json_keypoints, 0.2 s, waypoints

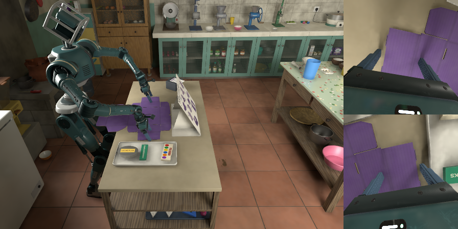R 538 -256 16, 34 6 -94, 9 -100 -3, 98. L 497 227 16, 35 0 -94, 8 -100 3, 101. Base. Camera 735 -1469 980, -3 83 -55, 100 3 -1
{"right": {"points": [497.6, -262.3, 128.9, 532.9, -196.9, 17.8, 543.2, -314.3, 14.5]}, "left": {"points": [455.4, 226.8, 128.7, 502.2, 166.7, 18.0, 492.0, 287.5, 14.5]}, "base": [0.0, 0.0, 0.000]}

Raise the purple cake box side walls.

{"right": {"points": [497.7, -258.7, 118.3, 532.7, -199.9, 6.5, 541.8, -304.9, 3.8]}, "left": {"points": [455.7, 222.9, 121.1, 501.5, 169.7, 10.2, 492.7, 275.7, 6.8]}, "base": [0.1, 0.1, 0.000]}
